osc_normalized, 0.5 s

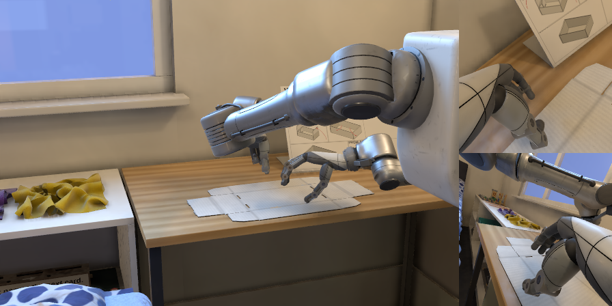R 525 153 828, 9 59 -81, 60 61 52, 57, tips 13 14 134, 25 87 135, 6 88 135, -11 89 131. L 784 137 798, -21 -16 -97, -93 35 14, 26, tips 15 -21 122, 17 -80 123, 7 -47 80, -11 -43 71. Base. Camera -709 713 1305, 92 -28 -27, -29 -96 -1

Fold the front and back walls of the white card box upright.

[-0.052, 0.059, -0.163, -0.001, 0.003, 0.023, -0.15, -0.003, -0.012, -0.003, 0.000, 0.012, 0.000, 0.000, 0.011, -0.001, 0.000, 0.000, 0.000, -0.066, 0.095, -0.153, 0.012, 0.008, 0.033, 0.50, 0.000, 0.000, 0.000, 0.000, 0.000, 0.000, 0.000, 0.000, 0.000, 0.000, 0.000, 0.000, 0.000, 0.000, 0.000]
